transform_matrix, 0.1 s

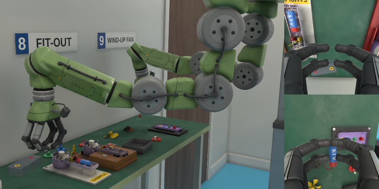R 538 -239 904, -15 -23 -96, -99 0 15, 0, tips 18 -8 131, 18 4 131, -18 16 131, -18 -12 131. L 504 430 902, 0 0 -100, 1 100 0, 9, tips 18 13 131, 18 -12 131, -18 -13 131, -18 13 130. Base. Camera -231 1123 1255, 50 -84 -19, -86 -51 2
right matrix: 0.036 -0.988 -0.149 0.538 -0.974 -0.002 -0.226 -0.239 0.223 0.154 -0.963 0.904; gripper: 0.000; thumb: 0.018 -0.008 0.131; index: 0.018 0.004 0.131; middle: -0.018 0.016 0.131; ring: -0.018 -0.012 0.131
left matrix: -1.000 0.006 0.002 0.504 0.006 1.000 -0.002 0.430 -0.002 -0.002 -1.000 0.902; gripper: 0.009; thumb: 0.018 0.013 0.131; index: 0.018 -0.012 0.131; middle: -0.018 -0.013 0.131; ring: -0.018 0.013 0.130
base: 0.000 0.000 0.000

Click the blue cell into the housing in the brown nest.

right matrix: -0.135 -0.975 -0.179 0.521 -0.965 0.170 -0.199 -0.197 0.224 0.146 -0.964 0.915; thumb: 0.018 -0.006 0.130; index: 0.018 0.001 0.129; middle: -0.018 0.013 0.130; ring: -0.018 -0.010 0.129
left thumb: 0.018 0.014 0.131; index: 0.018 -0.012 0.130; ring: -0.018 0.013 0.131
